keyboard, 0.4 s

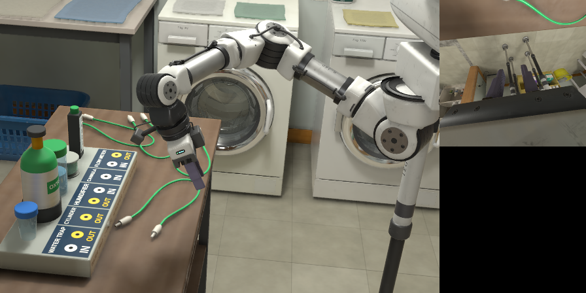R -8 743 1291, 39 92 8, -8 -6 99, 34. Base. Camera 1735, 2 46 89, 100 -5 0

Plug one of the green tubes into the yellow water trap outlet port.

> a19 f12 w2 k2 e37 l3
